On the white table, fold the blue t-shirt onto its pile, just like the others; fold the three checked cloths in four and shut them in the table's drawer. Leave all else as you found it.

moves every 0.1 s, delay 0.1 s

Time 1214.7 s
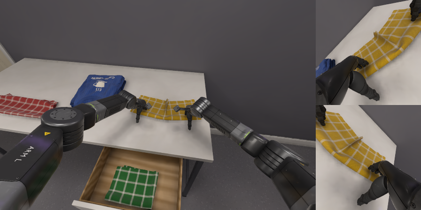C545 R544662380500600494502506600096t515492624i521602625m504603625r488602622l473598606e587603293 L476662392498600496467496406096t515508624i521398625m504396625r487397622l472398604e436581307 E497545

R498501488 L497500487m500502500
R498501486m500498501e507500496 L496500486
R499501485i499499500m500497501 L496500485m500502501e486491500
R499501484 L496500484
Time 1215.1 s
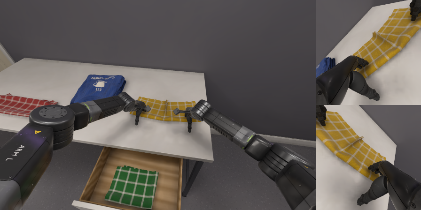C545 R543662376500600494502506600096t515492624i521602625m504604625r488602622l473598606e590603291 L475662388498600496467496406096t515508624i521398625m504396624r487397622l472398604e430579307 E497545

R498501483m500496501 L496500484m500503501
R498501483 L496500483
R498501483m500496501 L496500483
R498501482 L496500483m500503501
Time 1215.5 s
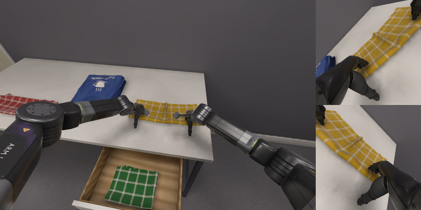C545 R543662370500600494502506600095t515492624i520601625m504603625r488602622l473598606e593604288 L474662382498600496467496406096t515508624i521398625m504397625r487397622l472398604e424575307 E497545

R498501482i501500500 L495500483
R499501482m500497500 L496500483
R499501484 L496500484e490495498
R499501489m500497500 L497500489
